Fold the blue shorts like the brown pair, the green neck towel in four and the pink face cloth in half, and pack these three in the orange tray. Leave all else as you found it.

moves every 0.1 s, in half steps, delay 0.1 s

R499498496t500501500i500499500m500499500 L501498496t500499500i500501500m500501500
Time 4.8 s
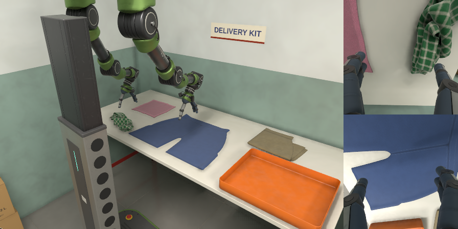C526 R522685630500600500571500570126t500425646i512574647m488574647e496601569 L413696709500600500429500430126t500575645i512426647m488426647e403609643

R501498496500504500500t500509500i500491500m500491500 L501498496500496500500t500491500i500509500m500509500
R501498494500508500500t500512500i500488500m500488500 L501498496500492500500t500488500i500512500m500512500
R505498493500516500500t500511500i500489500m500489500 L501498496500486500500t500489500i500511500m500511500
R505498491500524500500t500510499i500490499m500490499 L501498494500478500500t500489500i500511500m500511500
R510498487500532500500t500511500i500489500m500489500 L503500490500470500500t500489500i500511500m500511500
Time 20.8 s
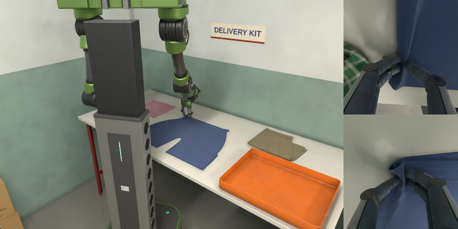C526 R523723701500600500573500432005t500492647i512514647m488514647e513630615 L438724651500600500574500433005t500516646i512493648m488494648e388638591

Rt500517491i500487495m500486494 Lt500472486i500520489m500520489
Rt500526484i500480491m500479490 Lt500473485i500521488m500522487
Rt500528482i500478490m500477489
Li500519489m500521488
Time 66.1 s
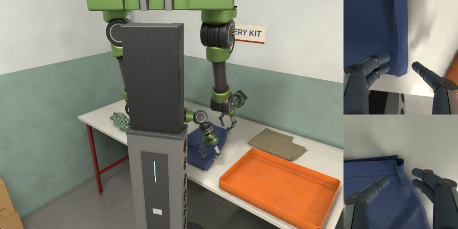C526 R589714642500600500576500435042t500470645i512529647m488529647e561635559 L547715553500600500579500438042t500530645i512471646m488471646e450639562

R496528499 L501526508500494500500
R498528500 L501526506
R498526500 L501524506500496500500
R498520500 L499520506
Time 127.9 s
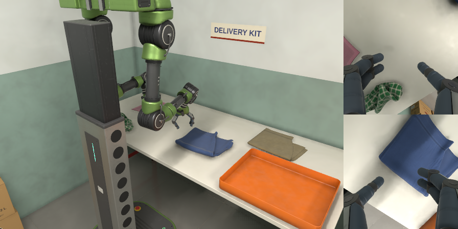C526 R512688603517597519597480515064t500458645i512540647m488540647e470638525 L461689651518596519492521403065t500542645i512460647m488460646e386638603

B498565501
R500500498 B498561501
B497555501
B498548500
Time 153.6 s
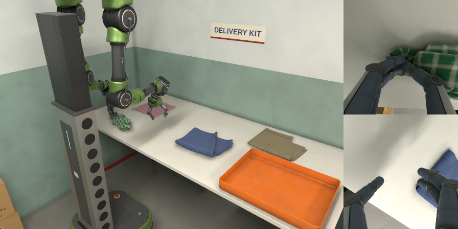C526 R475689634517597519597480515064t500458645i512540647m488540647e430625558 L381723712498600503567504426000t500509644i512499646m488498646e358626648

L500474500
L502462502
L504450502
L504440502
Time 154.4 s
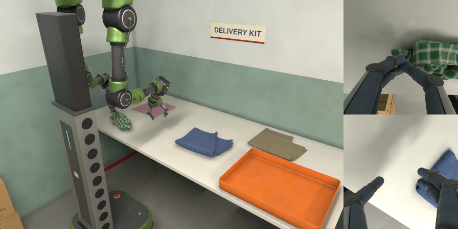C526 R475689634517597519597480515064t500458645i512540647m488540647e430625558 L382708713500600505565503424000t500507643i512500646m488500645e357626642

L513444494507514489500
L513450494507512489500
L511462493507510493500
L509472495505508495500
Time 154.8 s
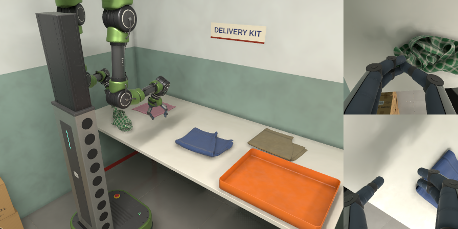C526 R475689634517597519597480515064t500458645i512540647m488540647e430625558 L384698712507599509559503419000t500507643i512501646m488500645e357626638

L504484497
L502492496
hold
hold
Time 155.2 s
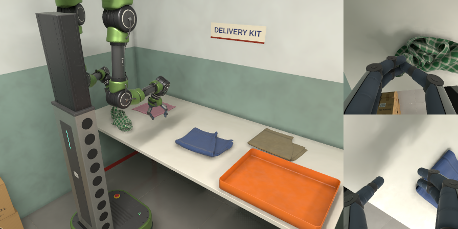C526 R475689634517597519597480515064t500458645i512540647m488540647e430625558 L385696711509599510557503418000t500507643i512501646m488500645e356626636

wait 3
L500500500
L504500501 B498501500
L508498501 B497502500
L510498499 B496504500
L510498499 B495505500
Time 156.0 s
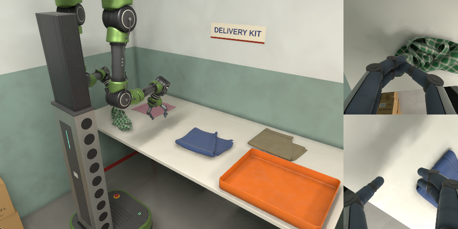C526 R474689634517597519597480515064t500458645i512540647m488540647e429625558 L386696711509599510557503418000t500507643i512501646m488500645e356626637

L514500502 B494505500
L518500502 B493506500
L524498501 B492507500
L528498502 B491508500
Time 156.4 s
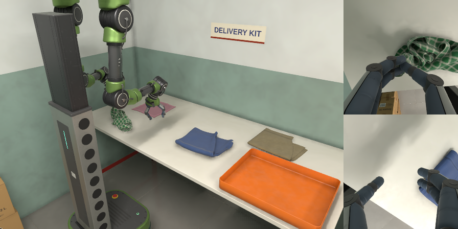C526 R471689633517597519597480515064t500458645i512540647m488540647e426625557 L385696712509599510557503418000t500507643i512501646m488500645e353626637

L528498504500500498500 B490508500
L530500502 B489508500
L532500502 B489509500
L536498503 B488510500
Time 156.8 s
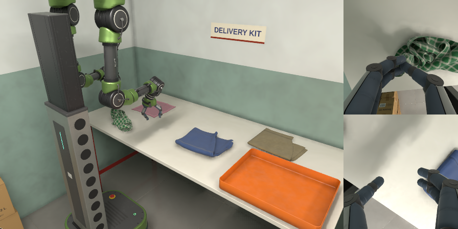C526 R466689633517597519597480515064t500458645i512540647m488540647e421625557 L385696711509599510557503418000t500507643i512501646m488500645e347626638

L538498505 B488511500
L538498505 B487511500
L538500503 B487511500
L540500503 B486511499
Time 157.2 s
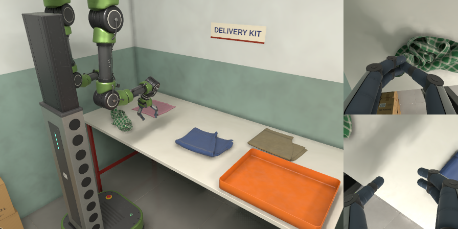C526 R459689632517597519597480515064t500458645i512540647m488540647e415625556 L385696712509599510557503418000t500507643i512501646m488500645e342626640

L540498503 B486511499
L542498503 B486511500
L542498503 B487511500
L540498503 B487511500
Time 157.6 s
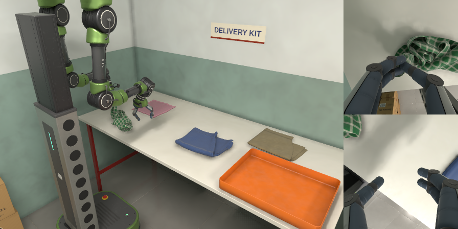C526 R452688631517597519597480515064t500458645i512540647m488540647e407625555 L385696711509599510557503418000t500507643i512501646m488500645e336626642

L540498505 B487511500
L538498505 B487511500
L536498503 B488511500
L536498503 B488510500
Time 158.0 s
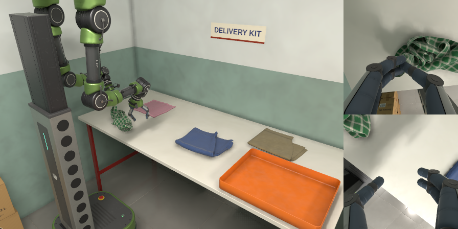C526 R445689630517597519597480515064t500458645i512540647m488540647e401625554 L385696711509599510557503418000t500507643i512501646m488500645e330626645

L534500502 B488509500
L532500502 B489509500
L530498502 B490508500
L528498504 B492507500
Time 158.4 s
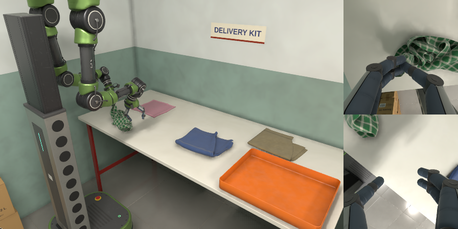C526 R439688629517597519597480515064t500458645i512540647m488540647e394625553 L384696711509599510557503418000t500507643i512501646m488500645e326626647

R500500498 L524498503 B492506500
L522498501 B493506500
L518498500 B494505500
L514498500 B496504500
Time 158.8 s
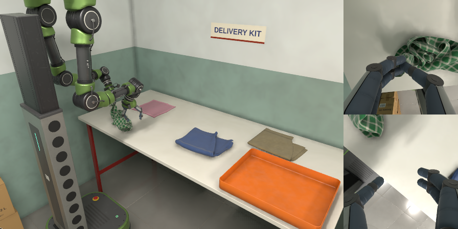C526 R435689628517597519597480515064t500458645i512540647m488540647e390625552 L385696712509599510557503418000t500507643i512501646m488500645e324625649

L510498499 B496503500
L508500499 B497502500
hold
hold
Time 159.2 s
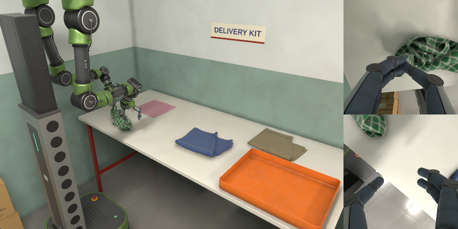C526 R433689628517597519597480515064t500458645i512540647m488540647e388625552 L385696711509599510557503418000t500507643i512501646m488500645e323625649

hold
hold
hold
L498498498
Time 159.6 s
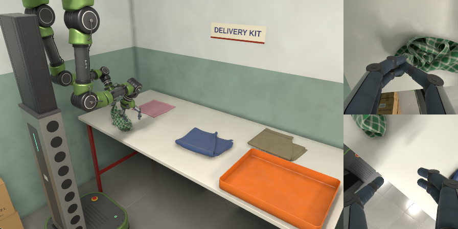C526 R433689628517597519597480515064t500458645i512540647m488540647e388625552 L385696711509599510557503418000t500507643i512501646m488500645e323625649

hold
hold
hold
L502490498502502498500
L507482495506506497500
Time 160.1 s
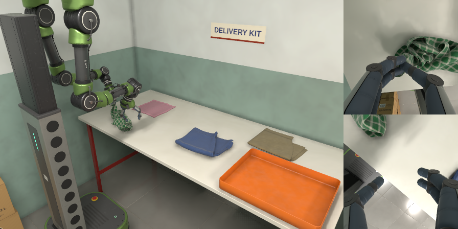C526 R433689628517597519597480515064t500458645i512540647m488540647e388625552 L385696711509599510557503418000t500507643i512501646m488500645e323625649

L513468494509510495500
L517458490513514494500
L521444491517518492500
L526436487519522492500
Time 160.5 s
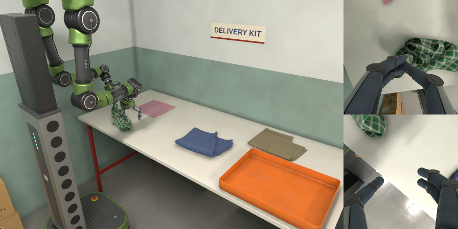C526 R433689628517597519597480515064t500458645i512540647m488540647e388625552 L388690711513598515552506415000t500507643i512501646m488500645e322626648

L528432487521524491500
L528430487521524491500
L528430487521524491500
L526428487521524491500
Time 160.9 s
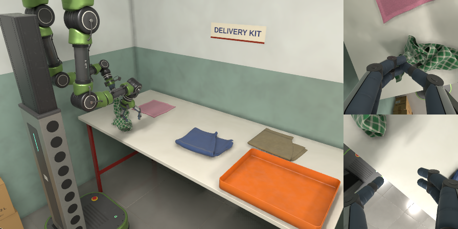C526 R433689628517597519597480515064t500458645i512540647m488540647e388625552 L393679709521595524540515410000t500507643i512502646m488500645e320626644

L526428487521524491500
L524428487523524491500
L526428487527524493500
L524428487529522494500
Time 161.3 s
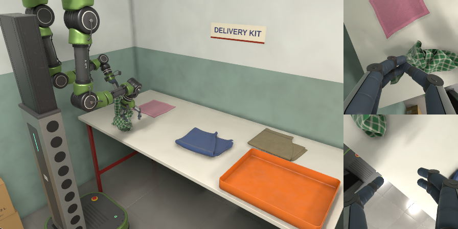C526 R433689628517597519597480515064t500458645i512540647m488540647e388625552 L397667707529590533528525407000t500507643i512502645m488500645e319626642

L524428487529522494500
L524428487529522494500
L522428489529522494500
L522430489529522494500
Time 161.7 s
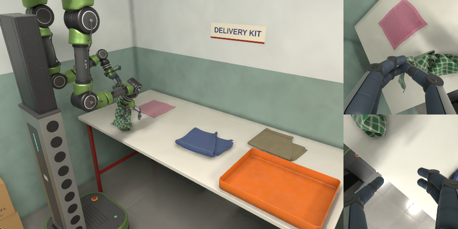C526 R433689628517597519597480515064t500458645i512540647m488540647e388625552 L402654706537582544517540410000t500507643i512502645m488500645e318626641

L520436488525520495500
L517442490523518495500
L513454494519514496500
L509466495513510496500
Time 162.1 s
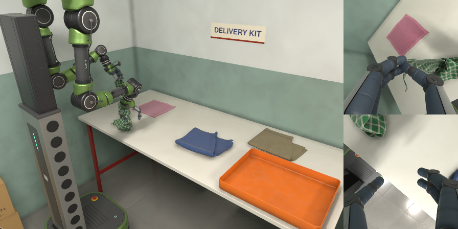C526 R433689628517597519597480515064t500458645i512540647m488540647e388625552 L406644704545574550508553415000t500507643i512502645m488500645e318626640

L504480497508506499500
hold
hold
L498498498
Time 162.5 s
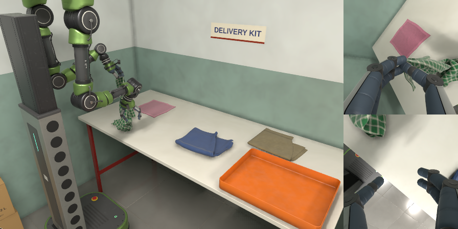C526 R433689628517597519597480515064t500458645i512540647m488540647e388625552 L407640704548571552506557418000t500507643i512502645m488500645e318626640

hold
hold
hold
hold
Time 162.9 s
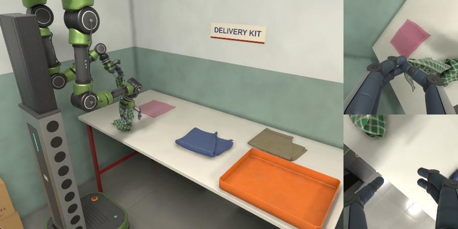C526 R433689628517597519597480515064t500458645i512540647m488540647e388625552 L407640704548571552506557418000t500507643i512502645m488500645e318626640

hold
hold
hold
hold
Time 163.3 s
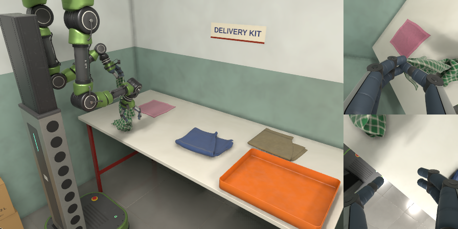C526 R433689628517597519597480515064t500458645i512540647m488540647e388625552 L407640704548571552506557418000t500507643i512502645m488500645e318626640

hold
hold
hold
hold
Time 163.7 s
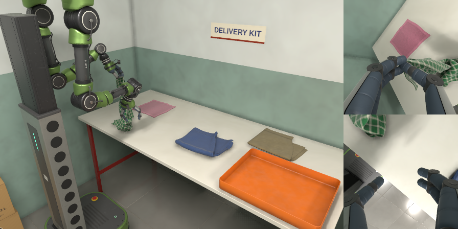C526 R433689628517597519597480515064t500458645i512540647m488540647e388625552 L407640704548571552506557418000t500507643i512502645m488500645e318626640

hold
hold
hold
hold
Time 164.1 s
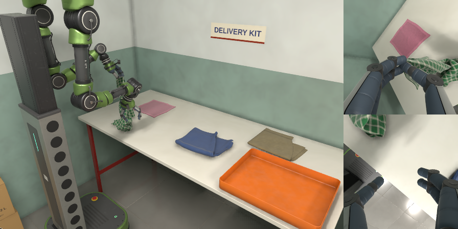C526 R433689628517597519597480515064t500458645i512540647m488540647e388625552 L407640704548571552506557418000t500507643i512502645m488500645e318626640

hold
hold
hold
hold
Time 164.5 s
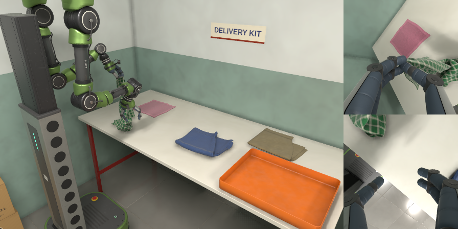C526 R433689628517597519597480515064t500458645i512540647m488540647e388625552 L407640704548571552506557418000t500507643i512502645m488500645e318626640

hold
hold
hold
L500488498502500498500
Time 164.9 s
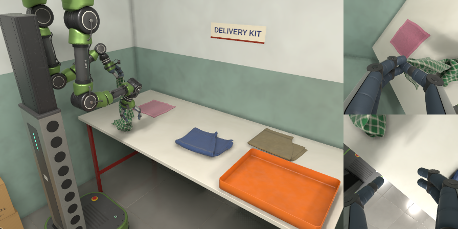C526 R433689628517597519597480515064t500458645i512540647m488540647e388625552 L407640704548571552506557418000t500507643i512502645m488500645e318626640

L504478497505500495500
L508462497509502493500
L513450496513502492500
L517434496517504490500
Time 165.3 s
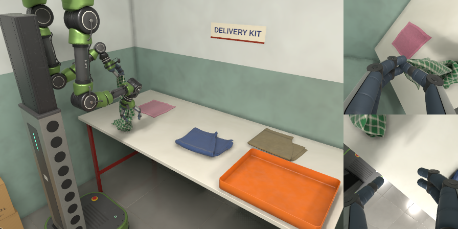C526 R433689628517597519597480515064t500458645i512540647m488540647e388625552 L408636704550568554507559420000t500507643i512502645m488500645e318626640

L519424494520502488500
L519416494520504486500
L519414494522504487500
L519414494522504487500
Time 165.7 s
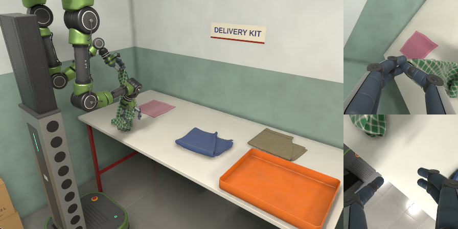C526 R433689628517597519597480515064t500458645i512540647m488540647e388625552 L411624703555558560510567426000t500507643i512502645m488500645e319626641

L519414494522502487500
L519414496522502487500
L519414496520504486500
L519414496520504484500
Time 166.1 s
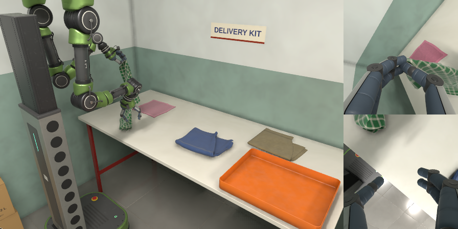C526 R433689628517597519597480515064t500458645i512540647m488540647e388625552 L415609703560546566514575435000t500507643i512502645m488500645e323626643

L517414496520502484500
L515414496518500484500
L515412496518500484500
L515414496518500484500
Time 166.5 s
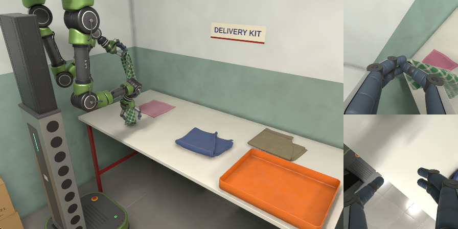C526 R433689628517597519597480515064t500458645i512540647m488540647e388625552 L418594703564533569520580444000t500507643i512502645m488500645e328625645

L514414498518500482500
L514414498518500482500
L512414498516500484500
L512420498516500486500
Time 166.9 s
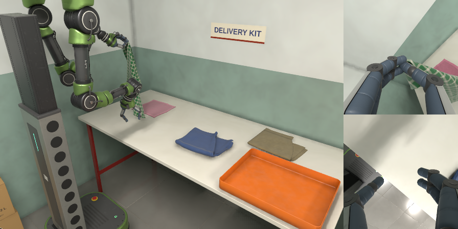C526 R433689628517597519597480515064t500458645i512540647m488540647e388625552 L421579703566519572528583452000t500507643i512502645m488500645e334624648

L508430499514500488500
L506446499511500489500
L504458499509500491500
hold
